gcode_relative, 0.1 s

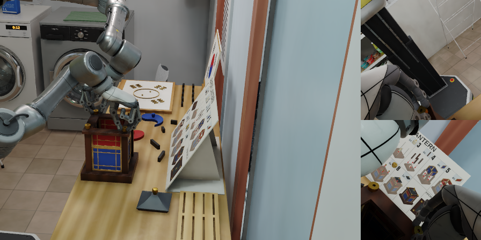R 583 -58 198, 0 0 -100, 97 22 0, 10, tips 16 37 134, 26 64 136, 6 63 134, -11 47 60. L 463 61 197, 0 0 -100, 100 1 0, 9, tips 17 -39 133, 26 -62 135, 6 -67 135, -11 -46 60. Base. Camera 848 -1397 842, -6 91 -41, 100 9 4

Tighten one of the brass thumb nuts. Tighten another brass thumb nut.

T1 G91 G1 X0.0 Y0.0 Z0.0 A0.0 B0.0 C2.2 S11.3
T2 G91 G1 X-0.4 Y0.1 Z0.3 A0.0 B0.1 C2.4 S9.1
T2 M100 (thumb) -0.1 1.0 -0.3
